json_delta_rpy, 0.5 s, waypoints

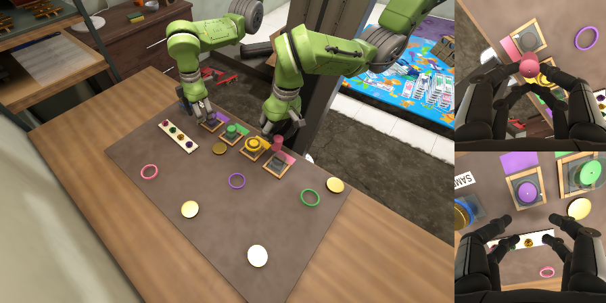R 385 -158 101, 0 0 -100, 25 97 0, 55, tips 18 -35 147, 18 36 147, -18 27 147, -18 -26 147. L 317 109 136, 0 0 -100, 87 -50 0, 25, tips 19 19 146, 18 -22 146, -18 -4 147, -18 7 147. Base. Camera 697 276 606, -42 -40 -81, -66 75 -3

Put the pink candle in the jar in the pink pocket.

{"right": {"position": {"x": 122.7, "y": -0.4, "z": -15.9}, "rotation": {"roll": 0.0, "pitch": 0.2, "yaw": 17.8}, "grip": 0.55, "thumb": {"thumb_x": 0.0, "thumb_y": -7.0, "thumb_z": 0.0}, "index": {"index_x": 0.0, "index_y": 6.9, "index_z": -0.1}, "middle": {"middle_x": 0.0, "middle_y": 14.9, "middle_z": -0.1}, "ring": {"ring_x": 0.0, "ring_y": -15.6, "ring_z": -0.2}}, "left": {"position": {"x": 32.9, "y": 29.4, "z": -5.2}, "rotation": {"roll": 0.2, "pitch": 0.2, "yaw": 35.3}, "grip": 0.09, "thumb": {"thumb_x": 0.0, "thumb_y": -11.1, "thumb_z": -3.9}, "index": {"index_x": 0.0, "index_y": 17.0, "index_z": -5.8}, "middle": {"middle_x": 0.0, "middle_y": 17.6, "middle_z": -8.9}, "ring": {"ring_x": 0.0, "ring_y": -17.6, "ring_z": -8.9}}, "base": {"forward": 0.1, "left": -0.1, "turn_left": 0.0}}
